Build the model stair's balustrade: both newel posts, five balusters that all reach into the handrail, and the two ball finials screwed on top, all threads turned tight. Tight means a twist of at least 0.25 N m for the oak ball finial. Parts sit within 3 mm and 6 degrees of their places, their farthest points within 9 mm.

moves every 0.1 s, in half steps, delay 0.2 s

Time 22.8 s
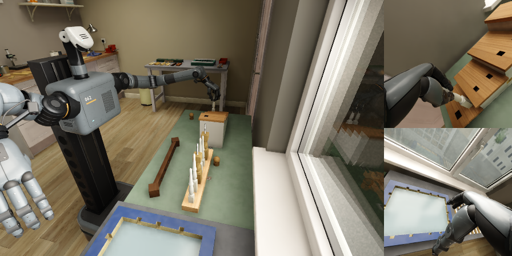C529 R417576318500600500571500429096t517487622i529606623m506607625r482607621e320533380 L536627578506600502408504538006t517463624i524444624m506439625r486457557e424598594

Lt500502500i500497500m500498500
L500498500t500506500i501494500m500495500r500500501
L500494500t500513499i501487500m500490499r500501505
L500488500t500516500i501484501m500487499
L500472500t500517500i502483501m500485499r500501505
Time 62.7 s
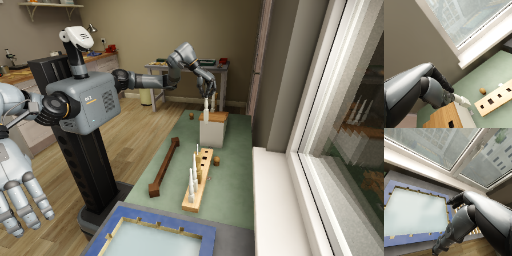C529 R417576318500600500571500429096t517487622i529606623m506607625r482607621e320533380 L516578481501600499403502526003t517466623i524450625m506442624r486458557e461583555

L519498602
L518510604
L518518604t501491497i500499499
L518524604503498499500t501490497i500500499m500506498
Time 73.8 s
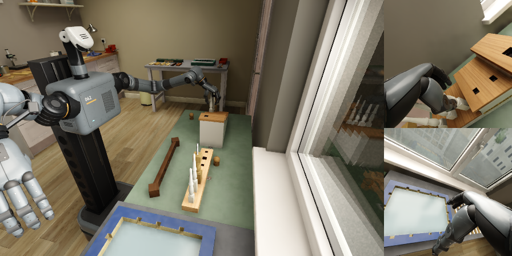C529 R417576318500600500571500429096t517487622i529606623m506607625r482607621e320533380 L530620547507600503404506526036t517480623i526427625m506427625r487460567e428606588

L500490511497500503500
L499482513496500505500
L498478514496500505500
L497478512496500505500
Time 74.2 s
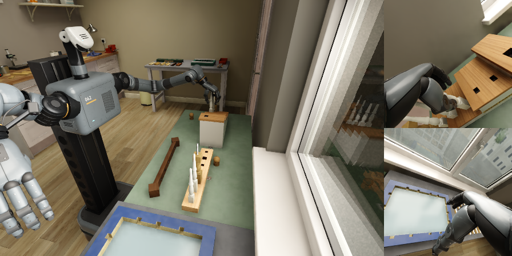C529 R417576317500600500571500429096t517487622i529606623m506607625r482607621e320533380 L530618549504600501404503526036t517480623i526427625m506427625r487459566e428605588

L497480507496500505500r500501500
L498486506
L500492504499500502500
hold
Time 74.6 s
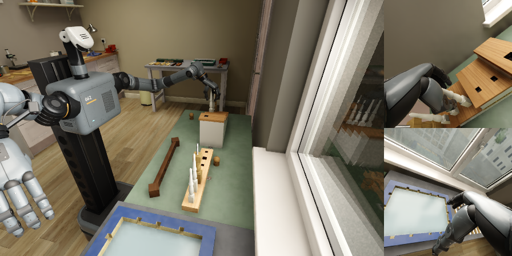C529 R417576318500600500571500429096t517487622i529606623m506607625r482607621e320533380 L529614551501600499404501526036t517480623i526427625m506427625r487460567e429603589

L500500500
hold
Lt500497500i500503500m500504500
Lt500495500i499505500m500506500
L501500498i500505500m500506500
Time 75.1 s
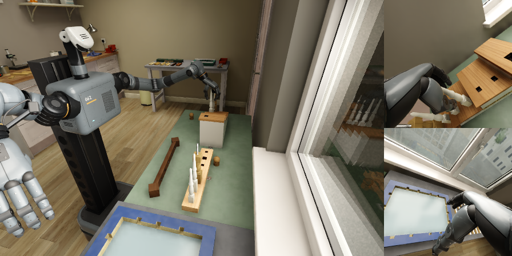C529 R417576318500600500571500429096t517487622i529606623m506607625r482607621e320533380 L529614551500600499404501526035t517479623i526427625m506428625r487460567e430603588

Lt500496500i499505500m500506499
Lt500496500i499505500m500506499
Li499506500m500506500
L498500499t500496500i499506500m500505500
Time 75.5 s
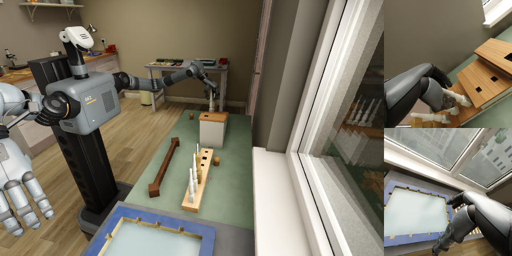C529 R417576318500600500571500429096t517487622i529606623m506607625r482607621e320533380 L529614551500600499404501526022t517474623i525434625m506436624r487460567e430603588

Lt500496500i499506500m500505500
Lt500496500i499506500m500505500
Lt500496500i499506500m500505500
Lt500501500i499506500m500505500
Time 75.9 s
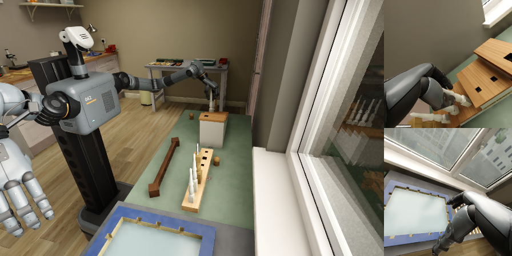C529 R417576318500600500571500429096t517487622i529606623m506607625r482607621e320533380 L529614551500600499404501526012t517470624i525441625m506442625r487460567e430603588

Lt500498499i500502499m500501499
Lt500494498i500502498m500502498r500500499
Lt501489497i500503498m500503498r500500497
hold
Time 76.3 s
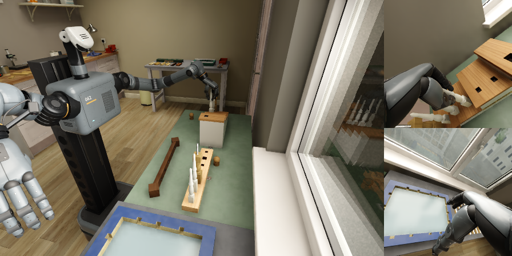C529 R417576318500600500571500429096t517487622i529606623m506607625r482607621e320533380 L529614551500600499404501526009t517470623i524445625m506444624r487460566e430603588

Lr500500497
L501500498m500505498r500500497
L500500496r500500497
L500500491r500500497
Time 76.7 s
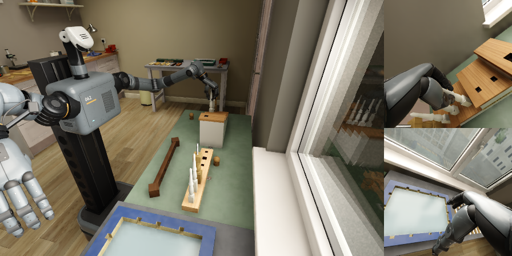C529 R417576318500600500571500429096t517487622i529606623m506607625r482607621e320533380 L529614551500600499403501526008t517468623i524445624m506444625r487460562e430603588

L500500491
L501500494t501490498r500499497
Li500504499
hold
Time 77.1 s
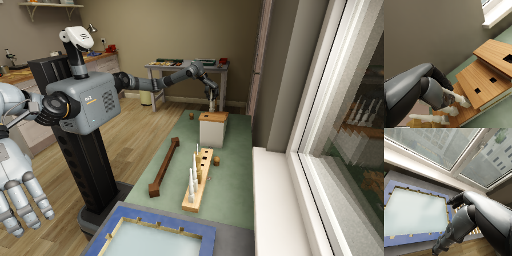C529 R417576318500600500571500429096t517487622i529606623m506607625r482607621e320533380 L529614549500600499404501526007t517468623i524445624m506444625r487460559e430603588

Lm500506497r500499499
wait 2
L498500499t500495498i500502499m500503498
L498498499t500499500i500499500m500500501
Lt500501500m500499500
Lt500502500i500498500m500498500
L500496500t500502500i500498500m500497500
L500494500t500503500i500497500m500497500
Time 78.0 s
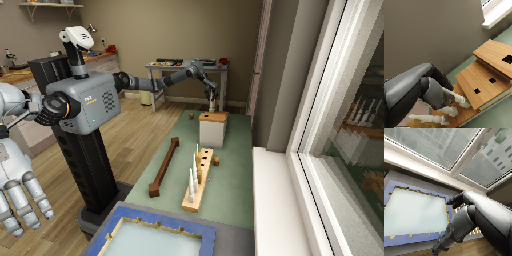C529 R417576318500600500571500429096t517487622i529606623m506607625r482607621e320533380 L529614549500600499404501526010t517469624i524443625m506443625r487458557e430603588

L500490500t500508500i501489500m500490500r500501504
L500482500t500512500i501485500m500486500r500501505
L500462500t500516500i502482500m500482500r500501505
L500440500t500514500i501485500m500485500r500501505
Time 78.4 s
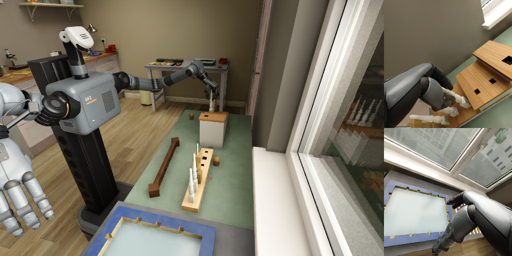C529 R417576318500600500571500429096t517487622i529606623m506607625r482607621e320533380 L529611549500600499404501526027t517477624i525433625m506433625r487459560e431602588

L498422495t500508500r500500504
L497414486t500502500r500500503
L495426467r500500502
L491448446
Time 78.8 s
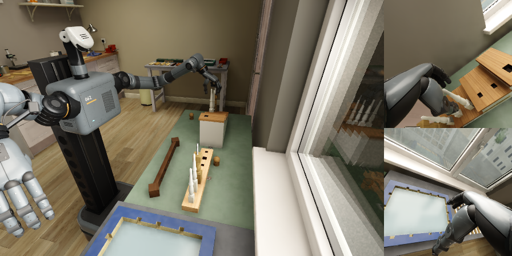C529 R417576318500600500571500429096t517487622i529606623m506607625r482607621e320533380 L529598548500600499403501526054t517489624i527419625m506419625r487460565e436595587

L486474422
L483494403
L481504394
L480508391500500500500
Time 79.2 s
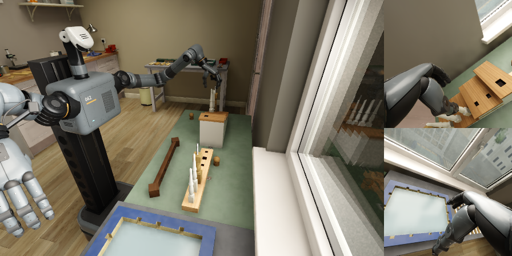C529 R417576318500600500571500429096t517487622i529606623m506607625r482607621e320533380 L526589535500600499403501526054t517489624i527418625m506418625r487460567e441592583

L480508391
L480508391
L480508391500500500500
L480508391
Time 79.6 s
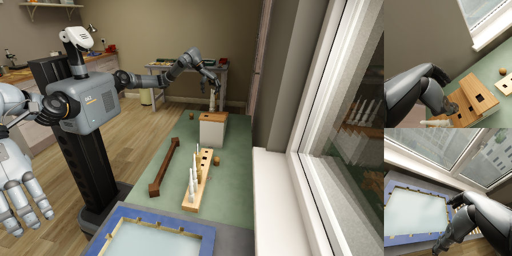C529 R417576318500600500571500429096t517487622i529606623m506607625r482607621e320533380 L522591512500600499403501526054t517488624i527418625m506418625r487460567e449593574

L480508391
L480510391
L479510393
L479508393
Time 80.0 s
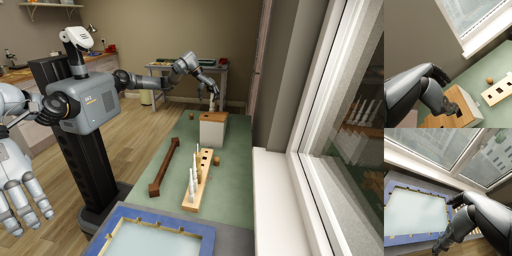C529 R417576318500600500571500429096t517487622i529606623m506607625r482607621e320533380 L517593488500600499403500526054t517488624i527418625m506418625r487460567e457593560

L480508391
L480508391500500500500
L477508392e517488420
L477508392e513484420
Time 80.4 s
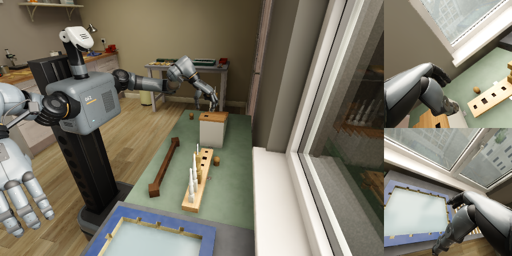C529 R417576318500600500571500429096t517487622i529606623m506607625r482607621e320533380 L512595462500600499403500526054t517488624i527418625m506418625r487460567e462592543

L479508393e508484416
L479510393e502484414
L479510393
L480512395
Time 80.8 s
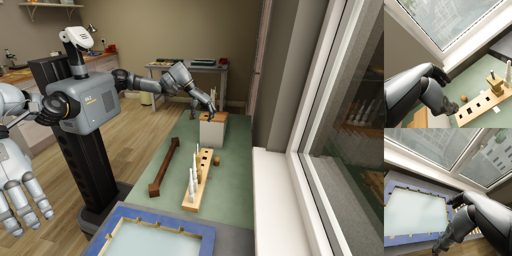C529 R417576318500600500571500429096t517487622i529606623m506607625r482607621e320533380 L507597441499600499403500526054t517488624i527418625m506418625r487460567e464589525

L483520410
L486534426
L492552453
L496568474
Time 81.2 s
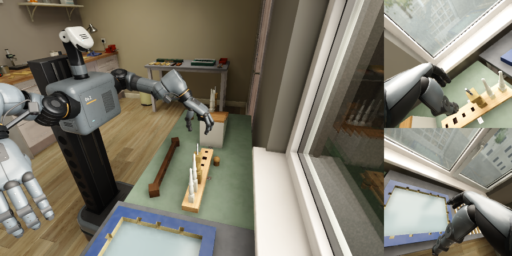C529 R417576317500600500571500429096t517487622i529606623m506607625r482607621e320533380 L503600420499600499403500526054t517488624i527418625m506418625r487460567e461587508

L500576491
L501576498e495532511
L500564500e496526514
L499550502
